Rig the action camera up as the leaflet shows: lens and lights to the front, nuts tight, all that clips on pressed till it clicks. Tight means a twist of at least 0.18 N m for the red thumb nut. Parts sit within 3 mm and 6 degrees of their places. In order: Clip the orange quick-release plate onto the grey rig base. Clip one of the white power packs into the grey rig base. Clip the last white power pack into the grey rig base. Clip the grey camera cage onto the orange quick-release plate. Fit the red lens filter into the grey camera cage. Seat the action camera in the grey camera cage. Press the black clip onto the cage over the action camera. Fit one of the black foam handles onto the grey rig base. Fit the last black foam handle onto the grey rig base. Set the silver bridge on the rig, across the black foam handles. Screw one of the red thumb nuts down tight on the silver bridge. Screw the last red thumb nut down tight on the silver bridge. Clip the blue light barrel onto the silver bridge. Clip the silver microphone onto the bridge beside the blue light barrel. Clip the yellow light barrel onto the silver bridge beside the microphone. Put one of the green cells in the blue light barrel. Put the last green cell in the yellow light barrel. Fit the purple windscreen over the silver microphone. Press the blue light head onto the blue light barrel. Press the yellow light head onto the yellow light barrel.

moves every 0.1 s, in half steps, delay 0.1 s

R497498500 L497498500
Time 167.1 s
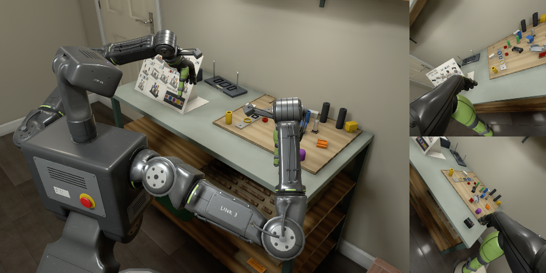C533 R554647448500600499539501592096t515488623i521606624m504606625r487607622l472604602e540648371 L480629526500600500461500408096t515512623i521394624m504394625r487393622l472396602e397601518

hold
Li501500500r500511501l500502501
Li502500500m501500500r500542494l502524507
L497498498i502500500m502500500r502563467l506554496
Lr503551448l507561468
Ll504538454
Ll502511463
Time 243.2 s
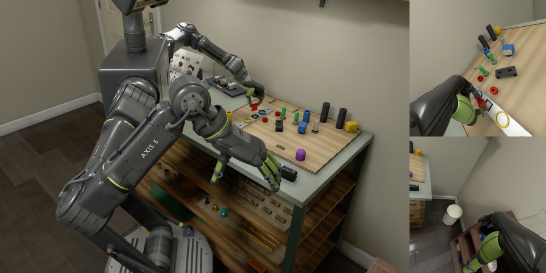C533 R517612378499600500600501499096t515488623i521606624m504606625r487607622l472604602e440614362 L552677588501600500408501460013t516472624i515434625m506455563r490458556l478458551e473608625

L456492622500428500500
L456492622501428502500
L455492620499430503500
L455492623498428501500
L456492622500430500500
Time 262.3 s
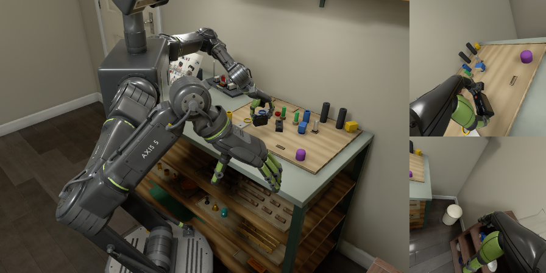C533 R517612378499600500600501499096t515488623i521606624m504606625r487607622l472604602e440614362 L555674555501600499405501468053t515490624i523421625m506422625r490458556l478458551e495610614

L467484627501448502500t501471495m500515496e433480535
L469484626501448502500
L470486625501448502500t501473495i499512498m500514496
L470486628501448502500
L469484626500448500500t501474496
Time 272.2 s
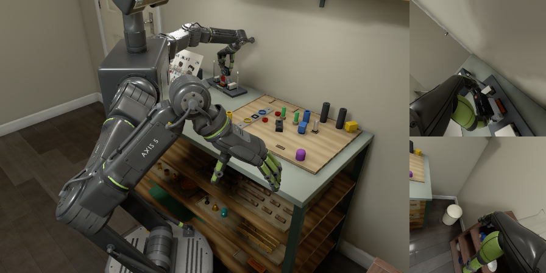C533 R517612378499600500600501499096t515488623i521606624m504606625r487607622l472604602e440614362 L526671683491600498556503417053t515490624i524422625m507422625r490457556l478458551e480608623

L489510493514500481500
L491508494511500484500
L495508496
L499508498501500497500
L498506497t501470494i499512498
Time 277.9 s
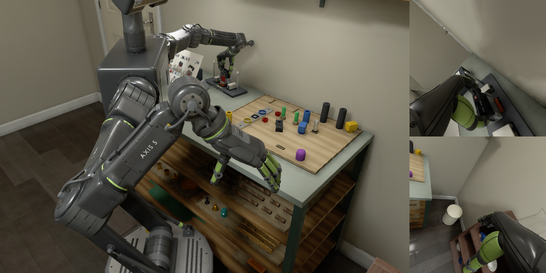C533 R517612378499600500600501499096t515488623i521606624m504606625r487607622l472604602e440614362 L525675683491600498555503417053t516490625i523422625m507422624r490457556l478458551e481609622

L498478501t501469495
Lt501471495i499512498m499515496
hold
L500496500t501473495
Li499511498m500514496
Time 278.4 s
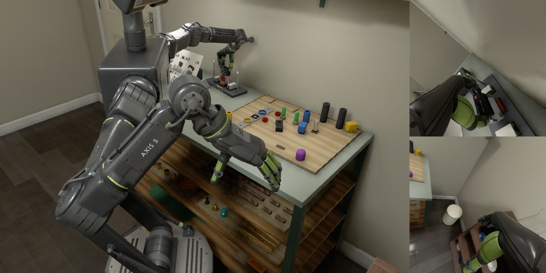C533 R517612378499600500600501499096t515488623i521606624m504606625r487607622l472604602e440614362 L525671683492600495555501417053t515490625i524422625m506422625r490457556l478458551e480607623

Lt501473496
L499498498t502471495i499512498
L497504495505502497500
L493510493511502491500
L491510494510500486500
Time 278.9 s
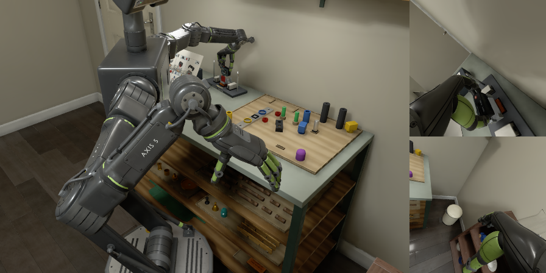C533 R517612378499600500600501499096t515488623i521606624m504606625r487607622l472604602e440614362 L526672683492600497555501416053t516490624i524422625m506422625r490457556l478458551e479607623

L492508495509500485500
L495508496
L498508497
L498506497
L495506496497500502500
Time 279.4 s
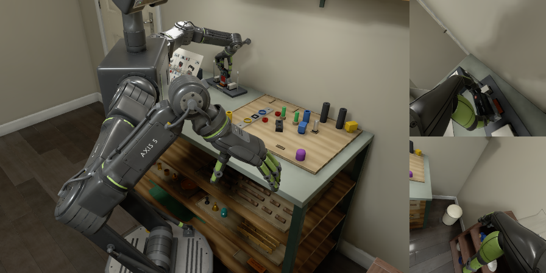C533 R517612378499600500600501499096t515488623i521606624m504606625r487607622l472604602e440614362 L524674682501600504555502416053t516490624i524422625m507422624r490457556l478458551e471607626

L499506498494500509500t501470494m499515496
L504508502490500514500
L508508505486500516500
L507510503486498516500
L503510501492500510500t501471496
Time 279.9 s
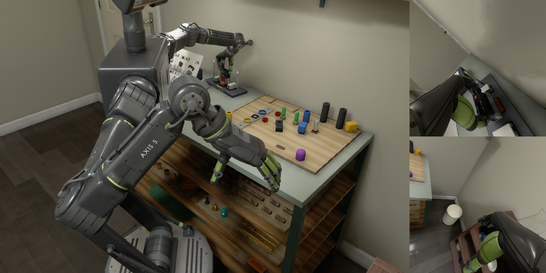C533 R517612378499600500600501499096t515488623i521606624m504606625r487607622l472604602e440614362 L525675683493600498554502416053t516490624i524422625m506422624r490457556l478458551e478608623

L500512500
L500502500498500501500t500472496m500514497
hold
L499496498t500473496i499511499m500513497
hold
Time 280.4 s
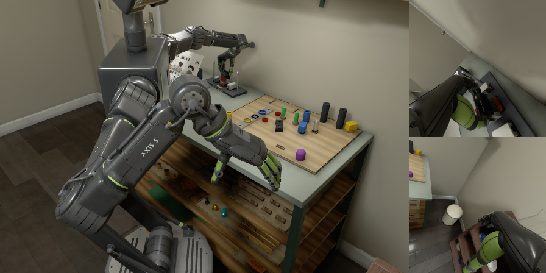C533 R517612378499600500600501499096t515488623i521606624m504606625r487607622l472604602e440614362 L525677683488599494555502416053t516490625i524422625m506422625r490457556l478458551e484610621

L499498498t500470495i499512499m499515496
L499506498
L499514498i499513498
L500518500502500499500
L500516500t500472495
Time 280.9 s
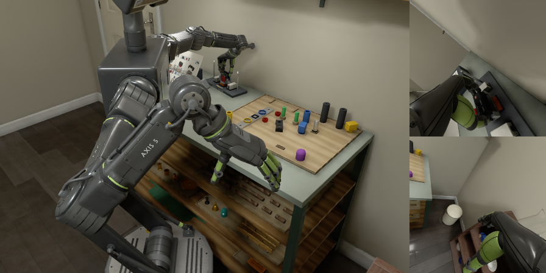C533 R517612378499600500600501499096t515488623i521606624m504606625r487607622l472604602e440614362 L525679683488599495555502416053t516490625i523421626m506422625r490457556l478458551e484611620

L500508500
hold
L500506500
Lt501470495
L500502500
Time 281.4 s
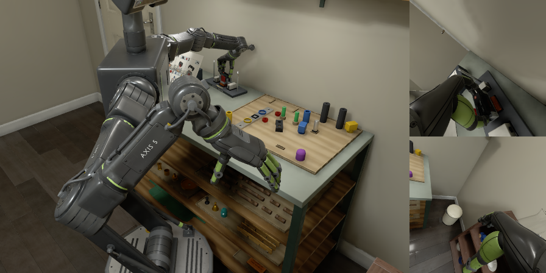C533 R517612378499600500600501499096t515488623i521606624m504606625r487607622l472604602e440614362 L525680683489599496555502417053t515490624i523422626m506422625r490457556l478458551e485612620

L500488500
L500474500
L500466500e494476506
L500464500e496480505
L499468498497500499500
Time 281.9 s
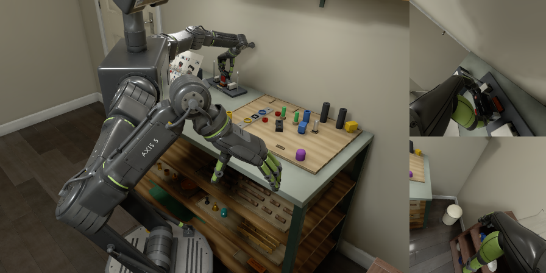C533 R517612378499600500600501499096t515488623i521606624m504606625r487607622l472604602e440614362 L526676683489599495555502416053t516490625i523422626m506422625r490457556l478458551e484609621

L497472499
L498482501500500500500
hold
hold
L495504496507498493500
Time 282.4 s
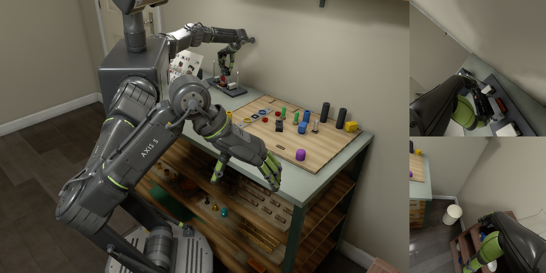C533 R517612378499600500600501499096t515488623i521606624m504606625r487607622l472604602e440614362 L526671683489599494555501416053t515490625i523422626m506422625r490457556l478458551e483607621

L491510494512496485500
L490510495513498483500
L492508495511500484500
L495508496
L498508497t500471495
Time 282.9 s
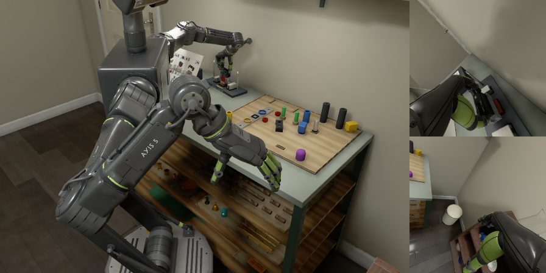C533 R517612378499600500600501499096t515488623i521606624m504606625r487607622l472604602e440614362 L525674683500600503556503417053t515490624i523422626m506422625r490457556l478458551e473606625

L498506497
L495506496497500502500
L499506498493500507500
L503508501490500514500
L507510503487500517500
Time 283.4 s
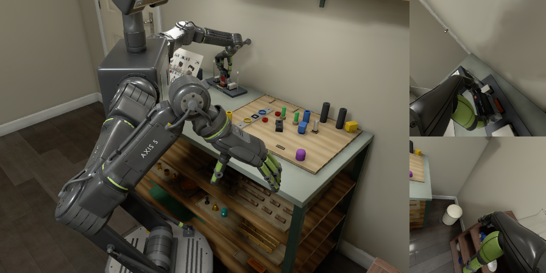C533 R517612378499600500600501499096t515488623i521606624m504606625r487607622l472604602e440614362 L524674682499600503556503417053t515490624i524422625m506422625r490457556l478458551e473607625

L507510503486500516500
L503512501490500511500
L500512500
hold
Lt502469494
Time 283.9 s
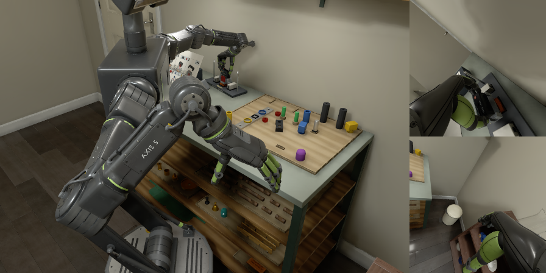C533 R517612378499600500600501499096t515488623i521606624m504606625r487607622l472604602e440614362 L525675683488599496556504417053t515490624i523422625m506422624r490457556l478458551e484609621

Lm500515496
hold
hold
L500496500496498498500
L500482500
L499478503494500499500
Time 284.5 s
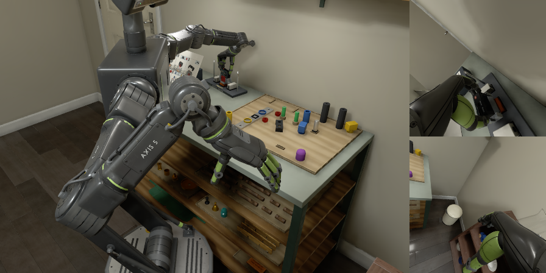C533 R517612378499600500600501499096t515488623i521606624m504606625r487607622l472604602e440614362 L525674683489599495557503418053t515490624i523422625m506422624r490457556l478458551e484609621

L498478501t501471495m500515496
hold
Lt501472496i499511499m500514497
Lt501473496
hold
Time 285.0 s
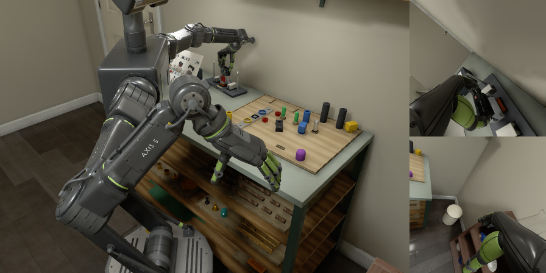C533 R517612378499600500600501499096t515488623i521606624m504606625r487607622l472604602e440614362 L525671683489599493556501417053t515490624i524422626m507422625r490457556l478458551e484608621

Lt501474496m499514496
hold
L496500498505500497500
L494504494512500490500
L491508494515498486500
L492510495512498485500
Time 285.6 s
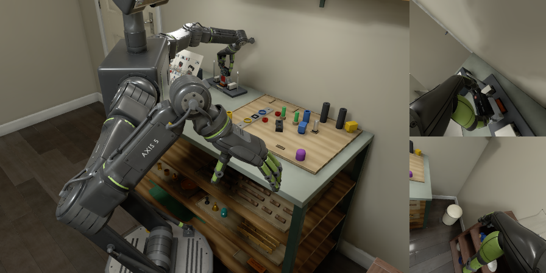C533 R517612378499600500600501499096t515488623i521606624m504606625r487607622l472604602e440614362 L525672683492600498556503417053t515490624i523422626m506422625r490457556l478458551e479607623

L495510496509500487500
L498508497
L498506497
L495504496498500501500
L498504497494500506500
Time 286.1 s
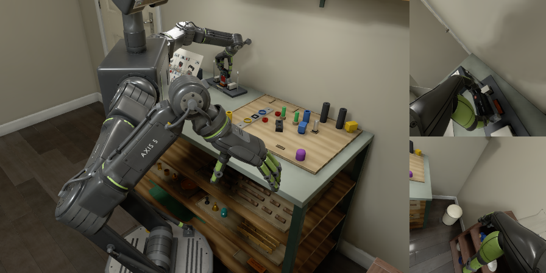C533 R517612378499600500600501499096t515488623i521606624m504606625r487607622l472604602e440614362 L524675682500600505557504418053t515490624i523422626m506422624r490457556l478458551e473607625

L501506502490500511500
L505508504488500515500t501472496i499512498
L507508503487500517500
L506508501490500514500
L503510501494500506500t501468495m500514497
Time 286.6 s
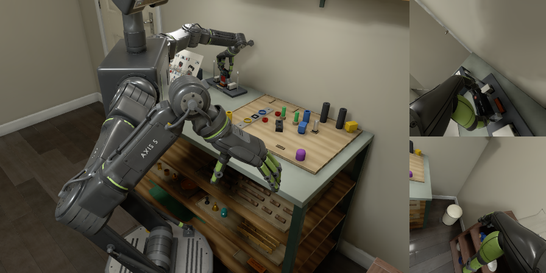C533 R517612378499600500600501499096t515488623i521606624m504606625r487607622l472604602e440614362 L525675683490599498557504418053t516491624i523422626m506423624r490457556l478458551e481609622

L500510500t502467494i500513498m500515497
L500510500t502465493
Lm500515496
Lt501467494i499513498
hold
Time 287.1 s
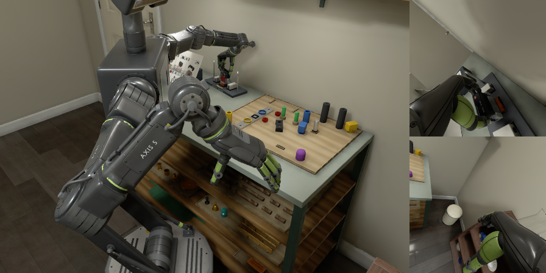C533 R517612377499600500600501499096t515488623i521606624m504606625r487607622l472604602e440614362 L525675683487599497557505418053t516491624i524422625m506423624r490457556l478458551e485610620

L501502502
L501488502494502499500t501468494i499512498m499514497
L502480503
L499476503496500500500t502469495
L500482500t502471495i499512498
